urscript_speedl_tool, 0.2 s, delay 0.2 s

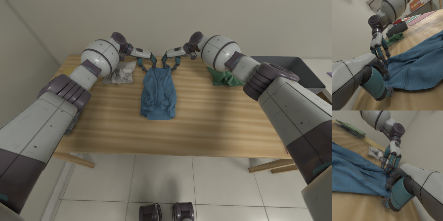R 23 579 737, -22 97 6, -94 -23 25, 32, tips 21 31 153, 30 85 154, 6 84 154. L -117 579 725, 21 98 5, -94 22 -24, 34, tips 21 -31 153, 29 -86 154, 6 -84 155. Base. Head -5 57. Camera 1386, 0 84 54, 100 0 0

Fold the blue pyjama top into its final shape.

speedl(in_tool([0.000, 0.000, 0.000, 0.00, 0.00, 0.00]), a=5) # right
rq_move(206) # right
set_thumb([0.001, 0.005, 0.000]) # right
set_index([0.000, -0.008, 0.000]) # right
set_middle([0.000, -0.013, 0.000]) # right
speedl(in_tool([0.000, 0.000, 0.000, 0.00, 0.00, 0.00]), a=5) # left
rq_move(209) # left
set_thumb([0.000, -0.009, 0.000]) # left
set_index([0.000, 0.021, 0.003]) # left
set_middle([0.000, 0.013, 0.000]) # left
set_base([0.000, 0.000, 0.00])
set_head([0.00, 0.00])
